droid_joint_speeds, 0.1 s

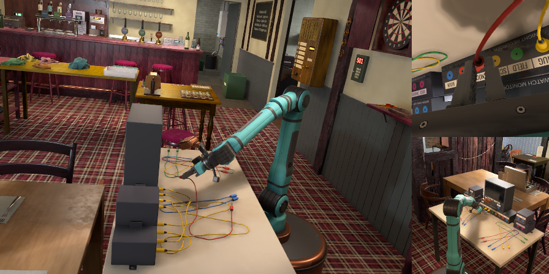R joints -27 -7 124 -56 52 94, 631 124 76, 60 -43 -67, 58 82 -1, 12. Camera 1056 1527 767, -32 -89 -32, -95 30 12

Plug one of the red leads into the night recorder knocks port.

[0.52, -0.12, 0.15, 0.07, -0.96, -0.87, 1.00]
